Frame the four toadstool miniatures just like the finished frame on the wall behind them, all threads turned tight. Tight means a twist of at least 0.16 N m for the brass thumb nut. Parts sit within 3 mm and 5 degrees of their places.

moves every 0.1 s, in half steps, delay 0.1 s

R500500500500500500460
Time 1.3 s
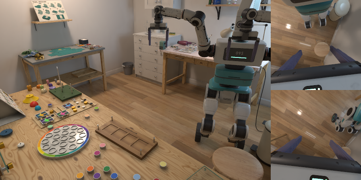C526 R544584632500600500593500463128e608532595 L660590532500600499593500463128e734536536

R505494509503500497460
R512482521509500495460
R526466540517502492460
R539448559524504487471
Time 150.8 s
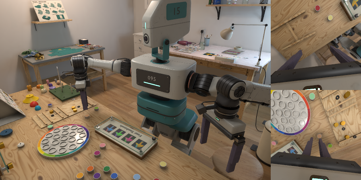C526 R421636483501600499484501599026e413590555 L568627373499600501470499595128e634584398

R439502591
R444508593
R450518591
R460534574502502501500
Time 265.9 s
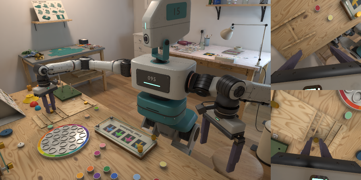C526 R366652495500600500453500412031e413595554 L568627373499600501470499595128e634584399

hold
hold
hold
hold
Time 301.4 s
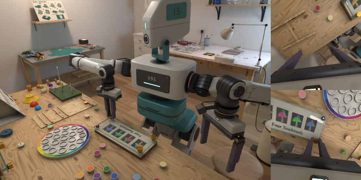C526 R463645465500600501423500563022e411578519 L568627373499600501470499595128e634584398

hold
hold
R500500500500512500500
R500500500500524500500
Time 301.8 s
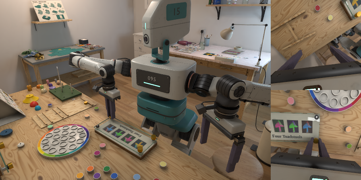C526 R463645465500600500434500575021e411578519 L568627373499600501470499595128e634584398

R500500500500528500500
R500500500500528500500
R500500500500528500500
R500500500500494500500
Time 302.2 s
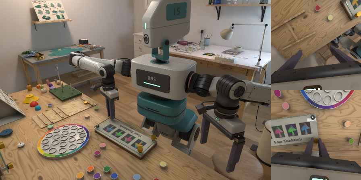C526 R463645466500600500450500587021e411577519 L568627373499600501470499595128e634584398

hold
hold
hold
hold
R500500500500516500500
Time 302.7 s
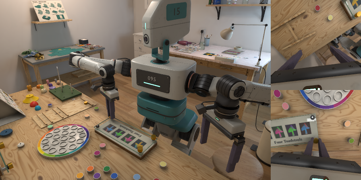C526 R463645465500600500444500583021e411578519 L568627373499600501470499595128e634584398

R500500500500536500500
R500500500500546500500
R500500500500544500500
R500500500500528500500
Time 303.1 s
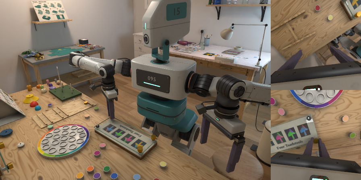C526 R463645465500600500470500595022e411577519 L568627373499600501470499595128e634584398

hold
hold
R500500500500502500510
R500500500500502500509
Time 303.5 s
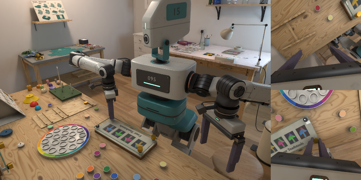C526 R463645465500600500474500596022e411577519 L568627373499600501470499595128e634584398

hold
hold
R500498500
R500486500
R496470500500498500500
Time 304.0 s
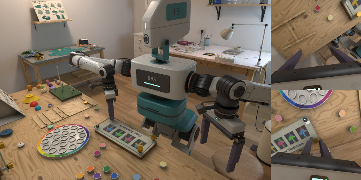C526 R463644466500600500474500597031e411576519 L568627373499600501470499595128e634584398

R474460508500488500500
R449458516500478500500
R426470523500470500500e496514573
R411486532502466501500e498522582
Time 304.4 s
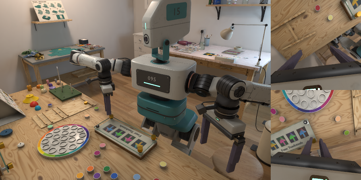C526 R453636469500600500460500592031e410577530 L568627373499600501470499595128e634584398

R407496539502466501500
R410500547500466500500
R417502561500464500500
R429502573501464503500
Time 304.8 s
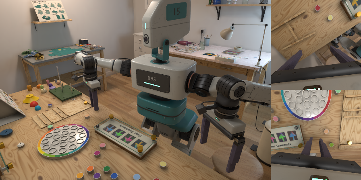C526 R435635477501600500440501580031e412585550 L568627373499600501470499595128e634584398

R439500580501466503500
R449500587502464501500
R456500592502464501500
R463502595499466502500
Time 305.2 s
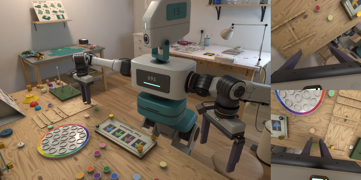C526 R421636499501600500419500558031e420593569 L568627373499600501470499595128e634584398

R468510595499466502500
R470520590502466501500e559540564
R477534569503468499500e550530549
R484544545502474501500e544512540
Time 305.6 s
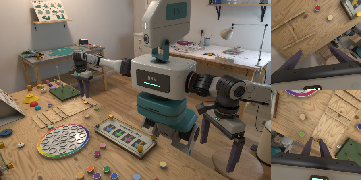C526 R415639516501600499408501539031e433602585 L568627373499600501470499595128e634584398

R491538524502482501500e530498527
R496526509502490501500e514494513
R499514502e505494504
hold
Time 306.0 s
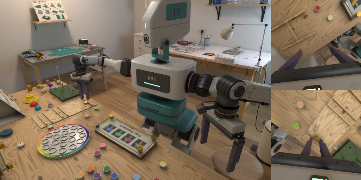C526 R414646521500600500404500528031e438601588 L568627373499600501470499595128e634584398

hold
R500500500500498500500
hold
hold
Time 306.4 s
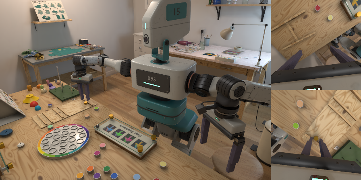C526 R414646521500600501404500527031e438601588 L568627373499600501470499595128e634584398

R500506500
R499514497
R501518498
R500518500
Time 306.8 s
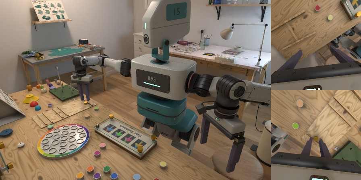C526 R414648521500600501404500527031e438601589 L568627373499600501470499595128e634584398

R500516500
R500512500
R500508500
hold
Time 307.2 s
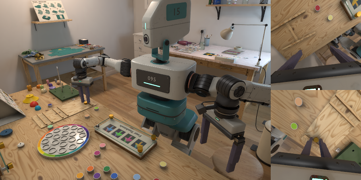C526 R414652521500600501404500527031e439601589 L568627373499600501470499595128e634584398

hold
R500500500499500502481
hold
hold
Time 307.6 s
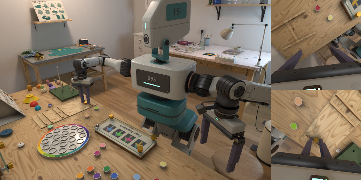C526 R414652521500600500404500527031e439601590 L568627373499600501470499595128e634584398

hold
hold
hold
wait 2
R500484500
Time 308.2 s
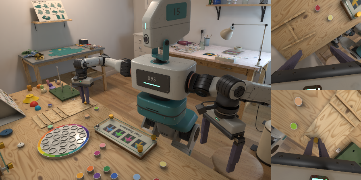C526 R414652521500600500404500527021e439601590 L568627373499600501470499595128e634584398

R499466497500496500500
R500450491500484500500
R499442482501470498500
R497446463501464498500
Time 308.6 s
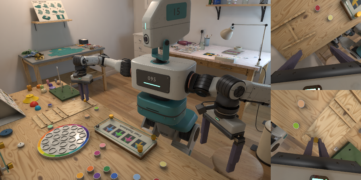C526 R413643520499600500402499519021e435599586 L568627373499600501470499595128e634584398

R494458445500464500500
R498476433500462500500
R500490428500462500500
R507498426500462500500
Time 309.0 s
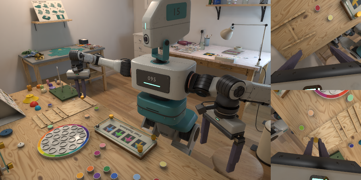C526 R413635505500600501401500486021e423595574 L568627373499600501470499595128e634584398

R518500427498462499500
R528500429498464499500
R531500431497464501500
R533500432497462501500
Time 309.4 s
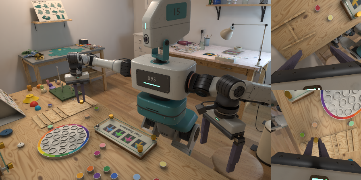C526 R418635489500600500409500458021e415592560 L568627373499600501470499595128e634584398

R536500435500462500500e475484438
R539500434501462498500e478480433
R541500435498464499500
R542500438498464499500
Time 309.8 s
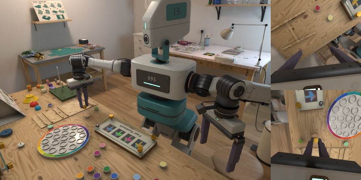C526 R426635476500600501423500436021e410588545 L568627373499600501470499595128e634584398

R542500438500462500500
R544500437500462500500
R543500438498462499500
R543502438498464499500
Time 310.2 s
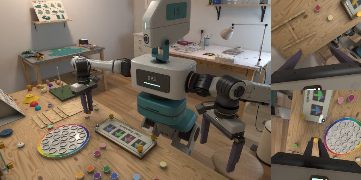C526 R436636462500600501445500417021e409586527 L568627373499600501470499595128e634584398

R543504440498464499500e506490428
R539506448500468500500e508488440
R532510458500472500500
R520512470498480499500
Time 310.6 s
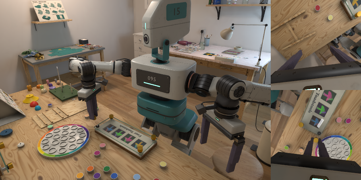C526 R445637449500600501471501404021e410584513 L568627373499600501470499595128e634584398

R509514484498488499500
R504508495
hold
hold
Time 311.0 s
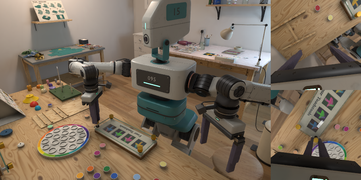C526 R447639447500600500476500403021e411585511 L567627373499600501470499595128e634584398

hold
R500502500
R500506500
R500508500
R500508500
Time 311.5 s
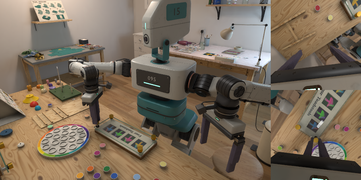C526 R447640446500600500476500403021e410586511 L568627373499600501470499595128e634584398

R500510500
R500510500
R499508502
R499508502
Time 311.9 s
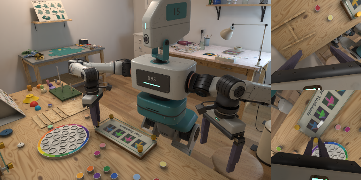C526 R447642447500600500476500403021e410587511 L568627373499600501470499595128e634584398

R500508500
hold
hold
R500504500500544500500
R500506500499590502500
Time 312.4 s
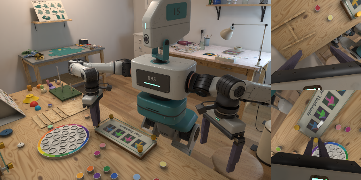C526 R447642447500600500471500404021e410587511 L568627373499600501470499595128e634584398

R500506500502604501500
R498506499500606500500
R498506499500606500500e501490503
R498506499500606500500
